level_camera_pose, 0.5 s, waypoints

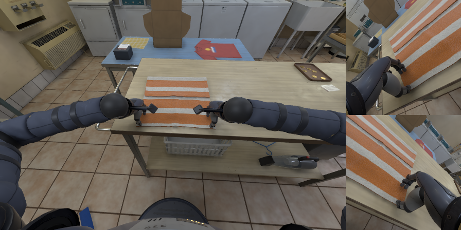R 168 452 350, 0 100 4, 6 -4 100, 42, tips 15 18 124, 24 76 125, 6 75 125, -10 41 66, -21 39 59. L -143 452 363, 0 100 4, -5 4 -100, 42, tips 15 -18 124, 24 -75 125, 6 -75 126, -10 -40 66, -21 -39 59. Base. Head 3 50. Camera 1334, 0 77 64, 100 0 0
R542613338500600504506496600042t500500500i500500500m500500500r500500500l500500500 L464613341500600504495504400042t500500500i500500500m500500500r500500500l500500500 B500500500 E500500

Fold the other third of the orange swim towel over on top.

R542615338l501500500 L464615341500600504495504400042i500500501m500499500r500500499
